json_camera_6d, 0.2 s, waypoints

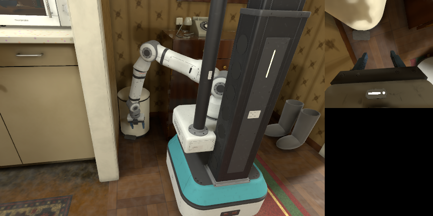R -174 135 1371, 5 70 71, 100 -2 -6, 68. Camera 1010, 4 -87 -50
{"arm": {"position": [-0.174, 0.135, 1.371], "rotation": [0.028, -0.716, 0.697, 0.998, -0.016, -0.056], "gripper": 0.068}}

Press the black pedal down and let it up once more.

{"arm": {"position": [-0.161, 0.125, 1.349], "rotation": [0.010, -0.711, 0.703, 0.998, -0.041, -0.055], "gripper": 0.080}}
